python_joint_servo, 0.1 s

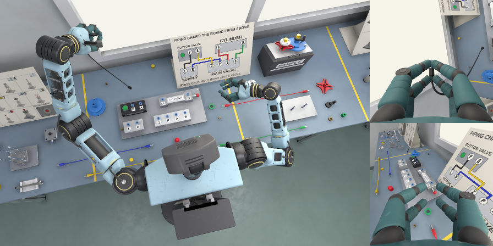R joints -14 41 29 128 101 -80 45, 403 -238 209, 40 79 -46, 89 -45 0, 17, tips 19 -17 131, 19 17 131, -19 17 131, -19 -17 131. L joints 99 35 -32 75 72 -105 14, 575 238 532, 64 -35 -69, -67 18 -72, 0, tips 19 5 131, 19 -6 131, -19 -7 132, -19 10 132. Torso joints 672. Base. Camera -21 44 1302, 27 -6 -96, -21 -98 0
right.servo_j([-0.238, 0.709, 0.514, 2.239, 1.758, -1.397, 0.785])
right.gripper.move(0.017)
right.move_thumb(0.019, -0.017, 0.131)
right.move_index(0.019, 0.017, 0.131)
right.move_middle(-0.019, 0.017, 0.131)
right.move_ring(-0.019, -0.017, 0.131)
left.servo_j([1.721, 0.616, -0.565, 1.317, 1.248, -1.841, 0.236])
left.gripper.move(0.000)
left.move_thumb(0.019, 0.005, 0.131)
left.move_index(0.019, -0.006, 0.131)
left.move_middle(-0.019, -0.007, 0.132)
left.move_ring(-0.019, 0.010, 0.132)
torso.move(0.672)
base.move(0.000, 0.000, 0.000)

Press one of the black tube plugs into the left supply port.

right.servo_j([-0.234, 0.712, 0.514, 2.239, 1.760, -1.398, 0.790])
right.gripper.move(0.018)
left.servo_j([1.840, 0.614, -0.642, 1.214, 1.244, -1.875, 0.145])
left.move_thumb(0.019, -0.004, 0.127)
left.move_index(0.019, 0.008, 0.125)
left.move_middle(-0.019, 0.007, 0.125)
left.move_ring(-0.019, -0.006, 0.125)
torso.move(0.670)
